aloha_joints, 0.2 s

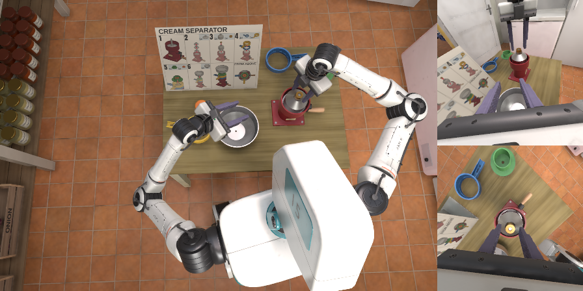R joints 86 50 -73 101 -90 104 122, 462 -255 958, 0 0 -100, -95 -32 0, 50. L joints 40 29 -33 120 -109 75 -13, 449 -14 980, 24 -78 -57, -96 -30 0, 52. Torso joints 327. Base. Camera 123 156 1979, 22 -6 -97, -28 -96 0
[0.693, 0.500, -0.573, 2.089, -1.904, 1.313, -0.227, 0.41, 1.501, 0.878, -1.271, 1.771, -1.566, 1.820, 2.136, 0.39, 0.327, 0.000, 0.000, 0.000]

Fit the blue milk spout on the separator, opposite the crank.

[0.697, 0.536, -0.559, 1.945, -1.760, 1.329, -0.471, 0.29, 1.625, 0.835, -1.370, 1.675, -1.538, 1.821, 2.094, 0.26, 0.327, 0.000, 0.000, 0.000]
